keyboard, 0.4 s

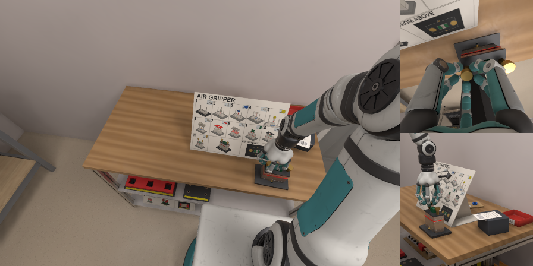R 295 731 355, 0 100 0, 19 0 -98, 32, tips 0 -24 146, 23 -8 147, 14 19 147, -14 19 146, -23 -7 147. Base. Camera 867, 0 82 57, 100 0 0

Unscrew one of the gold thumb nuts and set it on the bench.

> r1 q8 x24 thumb 0 8 0 index -8 2 -1 middle -5 -7 -1 ring 5 -7 0 little 7 3 0
